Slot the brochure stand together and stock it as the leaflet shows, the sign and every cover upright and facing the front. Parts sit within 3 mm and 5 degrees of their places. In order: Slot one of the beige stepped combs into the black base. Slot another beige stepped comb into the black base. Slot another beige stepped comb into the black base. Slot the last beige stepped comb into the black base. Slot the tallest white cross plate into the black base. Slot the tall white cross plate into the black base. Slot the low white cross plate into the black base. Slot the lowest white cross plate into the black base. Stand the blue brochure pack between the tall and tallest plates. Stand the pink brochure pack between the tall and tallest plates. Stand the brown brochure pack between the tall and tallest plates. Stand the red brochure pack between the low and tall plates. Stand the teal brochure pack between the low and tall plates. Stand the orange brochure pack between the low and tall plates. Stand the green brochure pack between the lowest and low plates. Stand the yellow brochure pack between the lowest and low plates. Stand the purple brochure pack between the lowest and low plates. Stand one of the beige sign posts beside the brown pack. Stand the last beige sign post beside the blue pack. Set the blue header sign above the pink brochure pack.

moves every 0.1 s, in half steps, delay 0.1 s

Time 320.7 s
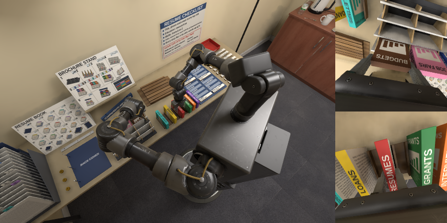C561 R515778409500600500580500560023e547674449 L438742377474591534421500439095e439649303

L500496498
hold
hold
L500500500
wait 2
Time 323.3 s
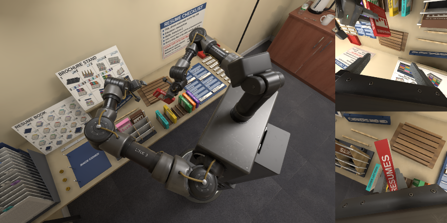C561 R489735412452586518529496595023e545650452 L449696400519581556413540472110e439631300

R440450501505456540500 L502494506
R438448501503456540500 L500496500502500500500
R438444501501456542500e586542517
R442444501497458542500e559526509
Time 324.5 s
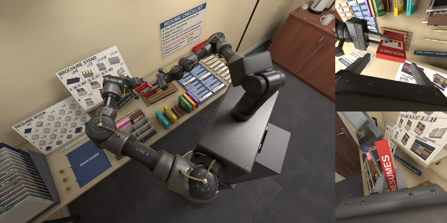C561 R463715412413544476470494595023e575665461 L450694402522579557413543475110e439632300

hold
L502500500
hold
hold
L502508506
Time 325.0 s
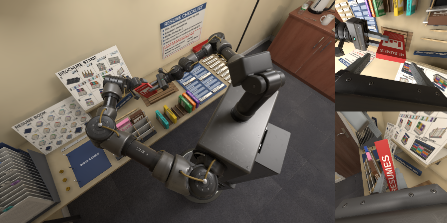C561 R463715412413544475470494595023e575665461 L450694402522579557413543475110e439632300

L505520514
L510532523500500498500
L512538529e515518531
L510532525e514516529
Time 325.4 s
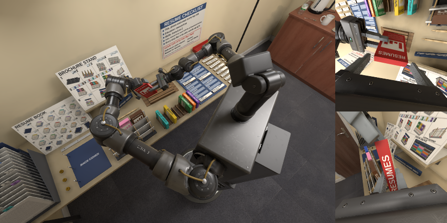C561 R463715412413544476470494595023e575665462 L451700406523579557414544475110e440635303

L507520515e507512515
R502496498500498502500 L504508506
L500502498500500500460
L500498498500500500460
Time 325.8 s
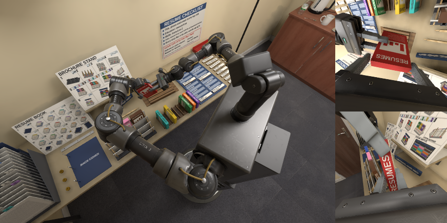C561 R463715412413543475469493595023e575665462 L453704409523579557414544475110e442637308

L500500500500500500460
L500500500500500500460
L500500500500500500490
L500500498500500500490
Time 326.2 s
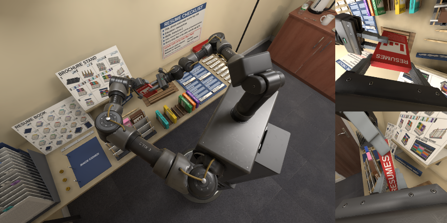C561 R463715412413543475469493595023e575665462 L453704409523579557414544475095e443637308

R500498498500500500520 L500500498500500500490
hold
hold
hold
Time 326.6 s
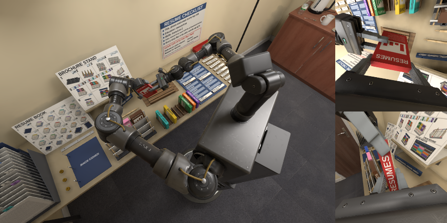C561 R463714412414543475469493595033e575665462 L452704409524579557414544475095e442637308

hold
R502502500
R504500500 L502494498
R514496501 L497484492500500500500
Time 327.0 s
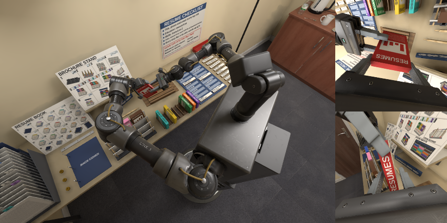C561 R463715412413543475469494595043e575665462 L453704409523579557413543475095e443637308

R530488504 L493474483500498502500
R563480509 L483468461499496506500
R589474511 L471470436497492508500
R599474506 L459482411495490510500
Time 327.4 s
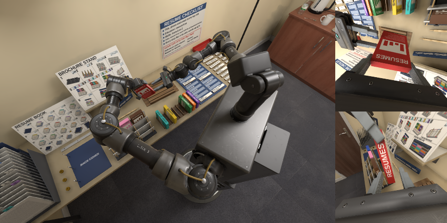C561 R473712414413543475469493595043e583663463 L449699404519580556413540472095e441634304

R595480502 L449492394493488513500e468474410
R578486500 L444498384491486515500e474470410
R560490499 L444502386491486513500e481474413
R540494501 L442502386489486513500
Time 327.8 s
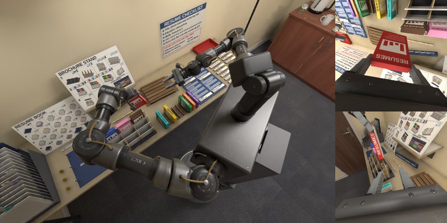C561 R492707415413543475469493595043e602659464 L439698380505585553412529462095e434628285

R520498500498500500486 L445500388489486513500
R506504498500504498500 L442500386489486515500
R498514494501508494500 L442502384489488513500e499482414
R489536487503520482500 L442502384489486513500
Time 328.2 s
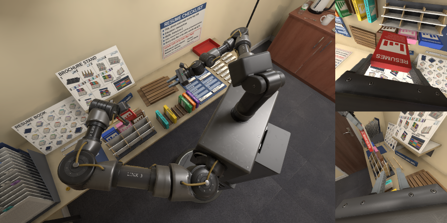C561 R496708415413544477471494596029e608658463 L426698356490588546414516451095e432625266

R484554479504530472500e410508507 L445500388489486513500
R484556477504532470500 L457504417491490509500
R486552479504532472500 L467510445492492505500
R490552479502532472500 L473512460494494504500
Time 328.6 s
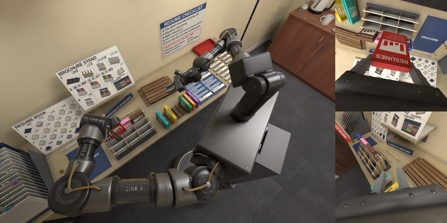C561 R493719410421561495491496599029e592660464 L416699335480590538418506443095e433622250

R490550481500530474500 L475512464497496506500
R490548481498530474500 L476518476496496504500
R490548479496530472500 L479526488498496502500
R488548481496530472500 L480532496498498502500
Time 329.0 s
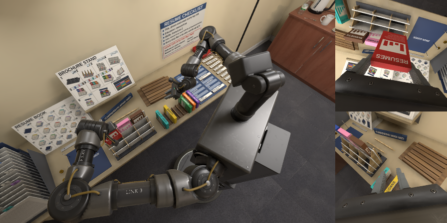C561 R491729405434575510512497599029e559652459 L410703329476591535420501440095e433625245

R491550483496532472500e364478413 L480534500498498502500e495512508
R490564475491542465500e382506407 L479546514
R487586459482554455500 L476564530
R484596447474560452500 L475570534
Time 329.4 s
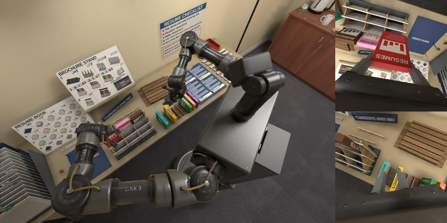C561 R488742400458589520538498592029e530648441 L405713330474591534421500439095e431629248

R483596443468562454500 L476562530
R484582447467554463500 L484542519
R488566455472544472500 L495520510
R493542468481530484500
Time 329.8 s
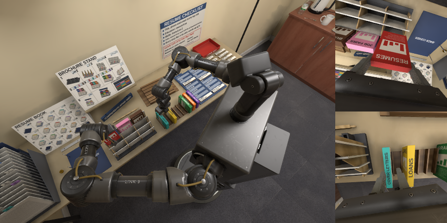C561 R484762388494600508573498569029e518661427 L400725336475591533421500439095e430638256

R497522482487516493500 L504496502
R500508494
hold
hold
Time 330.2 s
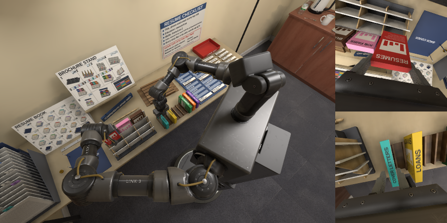C561 R483767385501600501580499560029e518667424 L401725336474591533421500439095e430638257

hold
R500498500
hold
L502498500
hold
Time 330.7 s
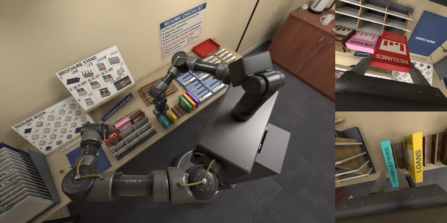C561 R483767385500600501580499561029e518667424 L401725336474591533421500439095e430638257

hold
R502508500 L500502502
R504520502498500500500 L500510502
R504534502 L502520502
R502546502 L502530502
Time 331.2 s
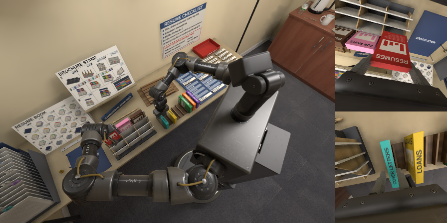C561 R483769385500600500580500561029e518668424 L401726336474591534421500439095e429639257

R500542500 L500546500e499522510
R500530498500500502500 L500556500
R500514500 L502562500
R502504500 L502562500
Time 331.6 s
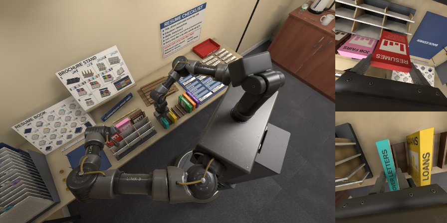C561 R483777385500600500580500561029e519674422 L401736337474591533421500439095e429645259

L502556498
L502550498
L502534500
R500500500 L500520500
